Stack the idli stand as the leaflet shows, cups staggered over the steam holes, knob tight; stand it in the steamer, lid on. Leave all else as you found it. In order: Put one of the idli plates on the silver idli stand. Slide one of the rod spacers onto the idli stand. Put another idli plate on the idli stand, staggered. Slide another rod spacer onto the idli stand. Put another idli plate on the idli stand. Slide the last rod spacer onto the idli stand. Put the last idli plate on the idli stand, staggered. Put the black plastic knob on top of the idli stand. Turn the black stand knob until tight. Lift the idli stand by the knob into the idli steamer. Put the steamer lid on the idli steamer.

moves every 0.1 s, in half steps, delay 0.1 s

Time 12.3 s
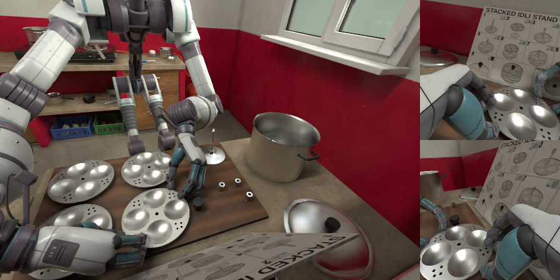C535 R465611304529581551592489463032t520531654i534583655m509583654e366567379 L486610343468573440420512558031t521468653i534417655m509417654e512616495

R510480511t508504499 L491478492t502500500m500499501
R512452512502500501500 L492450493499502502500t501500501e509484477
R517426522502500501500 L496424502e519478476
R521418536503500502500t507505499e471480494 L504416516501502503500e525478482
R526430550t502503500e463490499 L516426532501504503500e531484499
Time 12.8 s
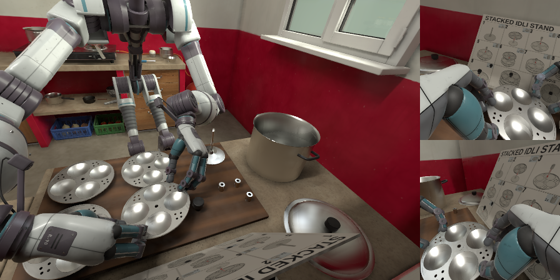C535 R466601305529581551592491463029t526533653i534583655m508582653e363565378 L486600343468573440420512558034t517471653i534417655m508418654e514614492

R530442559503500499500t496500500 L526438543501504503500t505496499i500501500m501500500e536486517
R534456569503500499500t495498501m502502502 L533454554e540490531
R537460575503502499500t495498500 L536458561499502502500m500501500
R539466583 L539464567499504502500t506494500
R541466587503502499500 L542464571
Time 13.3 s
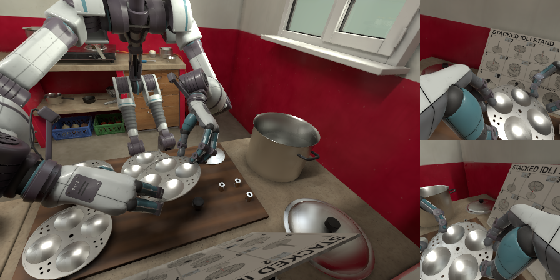C535 R474588319530581551591492460030t522533653i534583655m509584655e354564378 L494587357465573442421511561036t515473653i534418654m509417654e524611498

R544468594 L547466577500504500500e551488563
R548470600503502499500 L551466583502504501500e555484572
R552470608501502498500 L554466590500504500500e558480583
R554472613501502498500 L555472595499504502500e553480594
R555482616503502499500 L558480599499506502500e552478608
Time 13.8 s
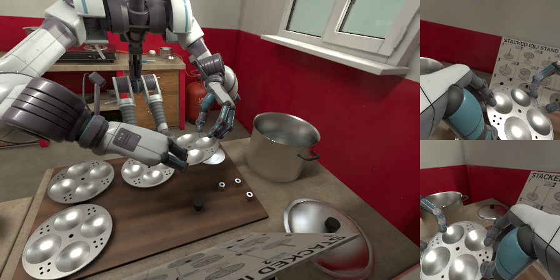C535 R485579341532581549590491457030t521533653i534583655m509584655e348566380 L506579378463573443424511564036t515473653i534418654m509417655e537607515

R556490617503502499500 L560486598499506502500e548472615
R555498616503504499500m501499500 L557494596500506500500e543466620
R551502609503504499500 L554500590500504500500e536464619
R539512588 L540510570500504500500e520472600
R529522561 L526520546e507486574
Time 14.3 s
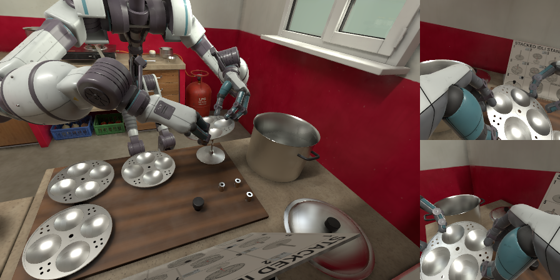C535 R498577367534581548587491452030t521533653i534583655m509584655e348568381 L521577402460573445427511568036t514473653i534418654m509417655e549600544

R516520532 L511518521
hold
hold
hold
hold
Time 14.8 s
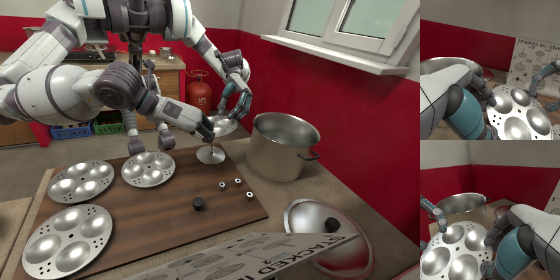C535 R500580371534581548587492452030t521533653i534583655m509583655e350570382 L523580407459574446428510568036t515473653i534418654m509417655e550597555

R507500509502496504500m501500500 L499502497500496507500
R510498506504494509500 L499502495503494511500
R517496503505490515500 L500504496504492516500
R520496502507488520500 L500506496504490521500
R522496502507488523500 L501508498505488524500
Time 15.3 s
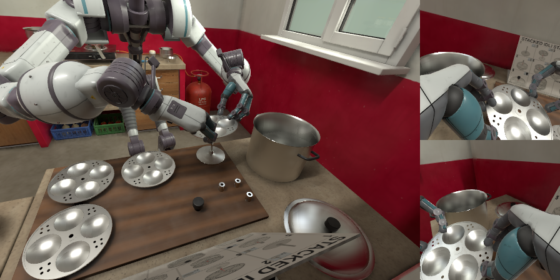C535 R501580371527582551589499455030t521533653i534583655m509583654e354568380 L523580407455572446425503566036t514473653i534418654m509417655e550598554

R522494502507488523500 L499506497505488524500
R517496503507490520500 L499504497505490519500
R513500505505492515500 L498504496502494515500
R508500507502494508500 L498502496502496508500
Rm501501501
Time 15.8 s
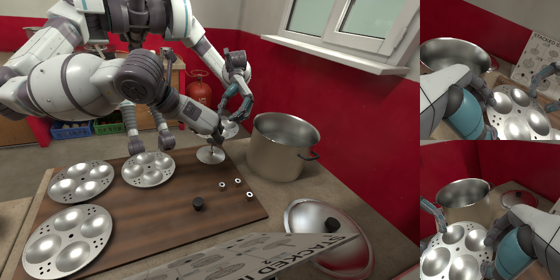C535 R504579370510582556591516461030t521533653i534583655m509583654e366562376 L523582407447566446422488561036t514473653i534418654m509417655e547601553

R502500508
hold
Rm501500501
R502506508 L498502496
R502510508503498502500 L496506495501498503500
R500516507m501500501 L496512495
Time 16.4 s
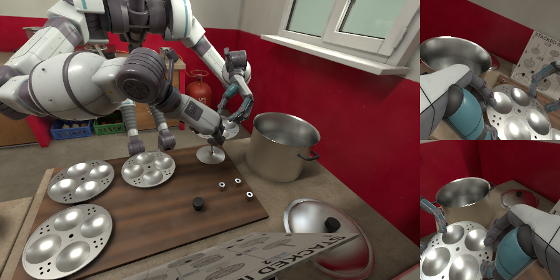C535 R504579370509583556591516461030t521533653i534583655m509584654e368561376 L523582407447566446422487561036t514473653i534418654m509417655e547601552

R502518508504498500500 L498516496
R502516508 L498514496
L498508496500498500500
hold
hold
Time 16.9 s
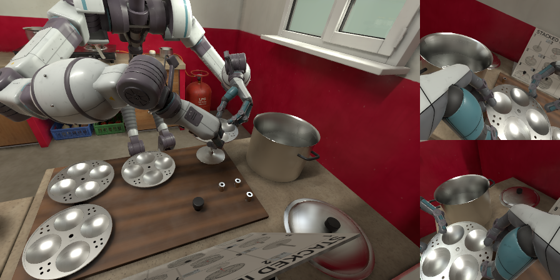C535 R504582370509582557590517461030t521533653i534583655m509584655e368563376 L523584407447566447422486560036t514473653i534418654m509417655e546602553

hold
R501518510 L498516496
R501536510m501499500 L498536496
R501562510e498522508 L498562496499498502500
R502574508500496500500 L499574495
R502582508 L498580496
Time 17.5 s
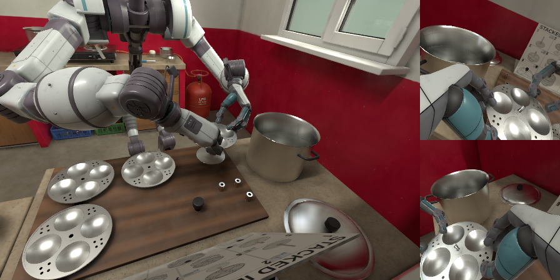C535 R504590370509582557590518461030t521533653i534583655m509583654e367565377 L523593407447566447422486560036t514473653i534418654m509417655e544604556

R502574508 L498572496e472518523
R502558508 L498556496
R501538510 L498536496
R503520511 L498520496
L498506496
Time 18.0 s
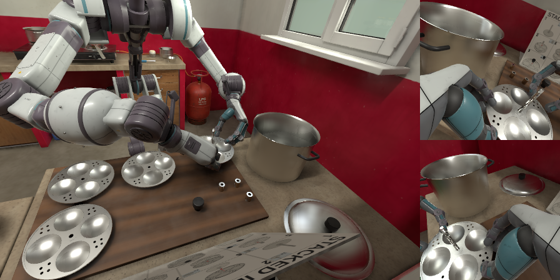C535 R504604370508582557591518462030t521533653i534583655m509583654e366571380 L523607407447566447422485560036t514473653i534418654m509417655e539607562

R502502508
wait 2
R496500495t500496500i500503500m501504501 L505494508i500499500
R490498482502500501500 L511488521t507495500i500498500m500499500
R489494475496504502500m501504500 L516480528t506498500i500497500m500497500
R497494473491508504500t500502500i500498500m499498499 L514472527i500496500
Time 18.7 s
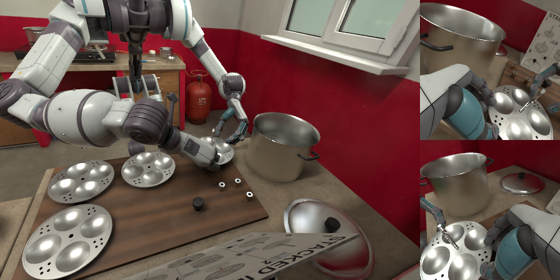C535 R503604368508582557591518462035t521530653i534585655m510586655e366571380 L524606409447565446421486560032t520469653i534417654m509417655e539606564

R509496477484514507500t500504500i500498500m499496499 L513464522
R519498479479520508500t501513498i499494499m499492498 L508464514t500501500i500499500
R526496480476524509500t500501500i500499500m500498500 L505476508
R528496480473524510500t501506499i500496499m500497499
R528498480473526510500t500495501i500501501m500502501e523476488
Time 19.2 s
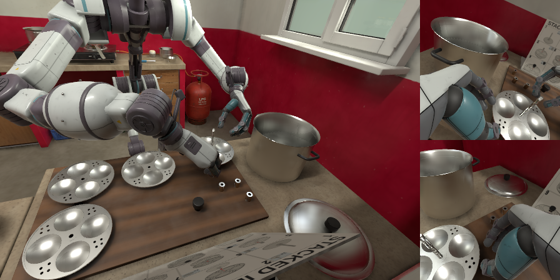C535 R506604362510589544584517448023t522538652i533582654m509581654e367567378 L527599414447565446421486560036t521470653i534413654m509414655e542602567

R530496481473526510500
R527498481473526510500
R530496481473524510500m500501500
R530500481472524511500
R530498481472524511500
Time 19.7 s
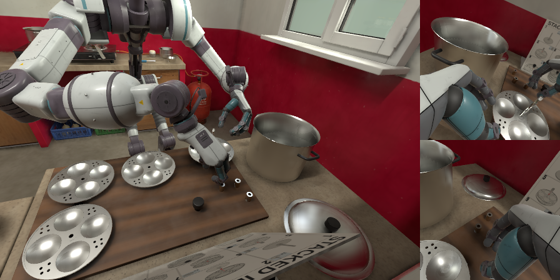C535 R512603355509597522569510428029t522533653i533583655m509583654e374563376 L527599414447565446421486560037t521470653i534414654m509414655e542602567

R527500481473524510500
R526498483476522509500
R523498485480518507500 L500498500
R516498489484514507500
R508502495491508504500
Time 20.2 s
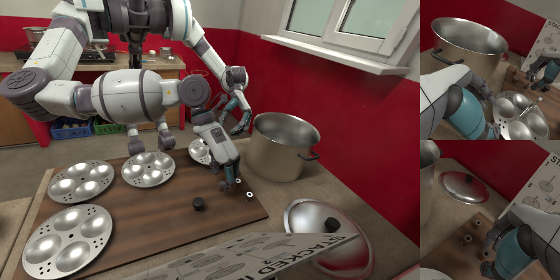C535 R519603350504600500554498416030t522533653i533583655m509583654e387561377 L527599414447565446421486560037t521470653i534414654m509414655e542602567

hold
hold
hold
R500500500
R501510498t500501500i500498499
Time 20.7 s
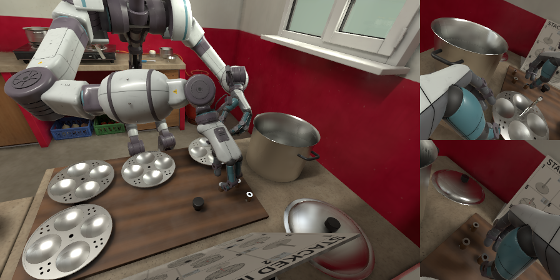C535 R520603349502600496551496414030t522533653i533583655m509583654e389561377 L527598414447565446421486560037t521470653i534414654m509414655e543602567

R502526497t500505499i500496499m500498499
R501538498t500501500i500499500m500499500e497510505
R499540497t500501500
R499528497t500504500i500499500m500498500
Rt500499500i501500500m500499500
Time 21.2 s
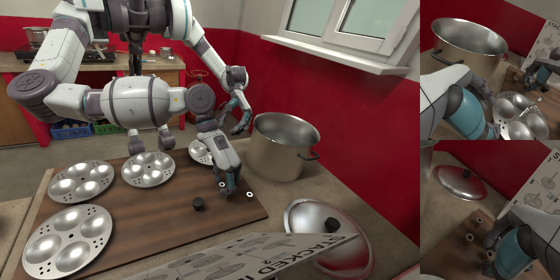C535 R520610348502600496551496414026t522535653i533581655m509582654e389562378 L527598414447565446421486560037t521470653i534414654m509414655e542602567

hold
Ri500501500 L500500500
Rt500503500i500496500m500497500
Ri500495500m500496500
Ri500495500m500496500
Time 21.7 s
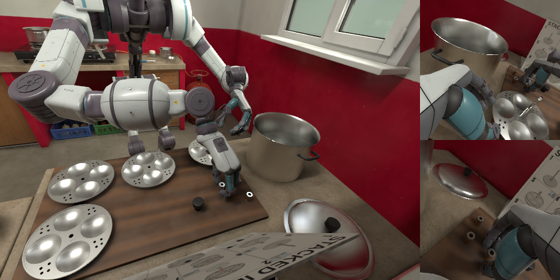C535 R520611348502600496551496414023t522536653i534579655m509580654e389563378 L527599414447565446421486560037t521470653i534414654m509414655e542602567

Rt500503500i500495500m500496500
Rt500503500i500495500m500496500
Ri500495500m500496500
Rt499503500i500494500m500496500
Rt499503500i500494499m500496500
